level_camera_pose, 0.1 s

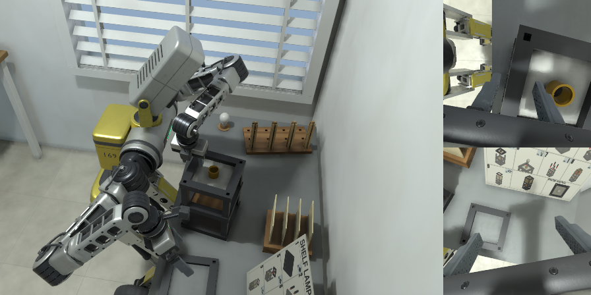R -60 913 516, 50 87 -7, 31 -25 -92, 110. L -53 964 901, 9 97 23, 95 -2 -32, 50. Base. Camera 1245, 3 70 71, 100 -5 0
R485728379550587493531475408110 L487741475509597523595498468050 B500500500

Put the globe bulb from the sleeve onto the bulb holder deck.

L490736486507598519595499468053
